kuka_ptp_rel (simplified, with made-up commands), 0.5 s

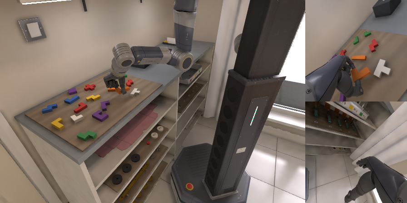R joints -24 18 143 52 25 -59 -136, 219 -331 625, -1 0 -100, 100 1 -1, 96, tips 15 -12 123, 21 106 124, 4 106 125, -13 107 122, -28 104 102. L joints 53 6 59 100 32 -98 -78, 100 521 917, 0 0 -100, -89 -46 0, 21, tips 17 -21 107, 17 -71 107, 6 -45 63, -10 -43 56, -22 -42 51. Torso joints 716. Base. Camera -620 503 1327, 81 -16 -56, -22 -98 -4

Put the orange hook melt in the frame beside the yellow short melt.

R: PTP_REL {A1 -0.03, A2 0.05, A3 0.08, A4 0.05, A5 -0.03, A6 0.00, A7 -0.03}
L: PTP_REL {A1 -15.77, A2 -13.18, A3 -15.96, A4 9.60, A5 0.39, A6 18.16, A7 30.31}
L: GRIP(6.3)
